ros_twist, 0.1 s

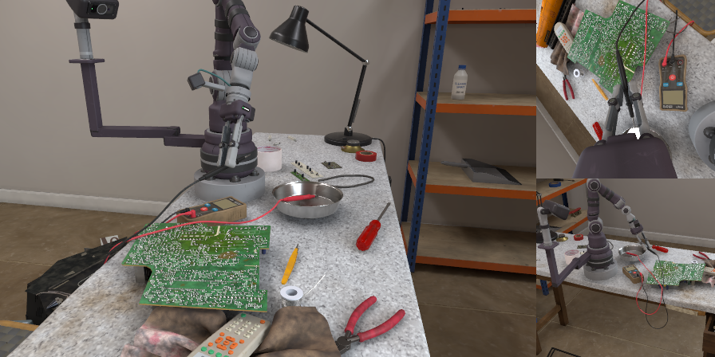R 225 65 910, 51 -5 -86, -51 -82 -26, 10. Camera 896 275 1112, -93 -19 -32, -20 98 0

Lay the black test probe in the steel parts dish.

twist: {linear: {x: -0.161, y: 0.161, z: -0.019}, angular: {x: -0.17, y: -0.04, z: 0.08}}
gripper: {position: 0.000}
